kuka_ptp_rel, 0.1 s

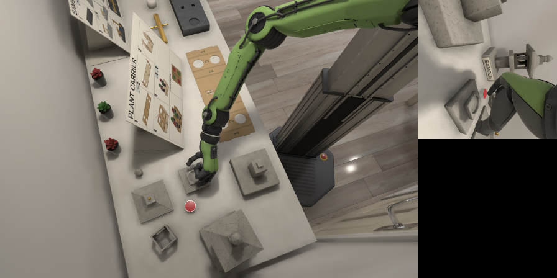R joints -29 48 67 14 -7, 316 -568 64, 40 -58 -71, 82 58 -1, 45, tips 15 6 124, 15 87 126, 6 43 74, -10 40 66. Torso joints 937. Base. Camera 532 -516 931, -38 -2 -93, -14 99 3

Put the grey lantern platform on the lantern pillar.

PTP_REL {A1 1.16, A2 -1.19, A3 -1.36, A4 -0.02, A5 -1.02}
GRIP(44.7)
